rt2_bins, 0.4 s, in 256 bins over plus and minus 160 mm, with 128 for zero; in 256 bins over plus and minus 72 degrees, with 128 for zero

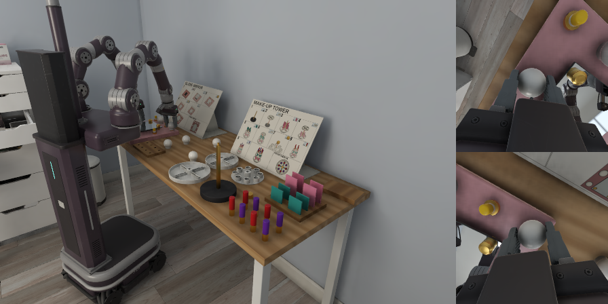R 479 -41 60, 19 6 -98, 33 -94 0, 43. L 459 218 59, 19 1 -98, 7 -100 0, 43. Base. Camera -706 -1239 600, 76 51 -40, 56 -83 1

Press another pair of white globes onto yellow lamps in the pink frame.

0 128 129 127 128 128 128 164 128 129 126 128 128 128 166 128 128 128
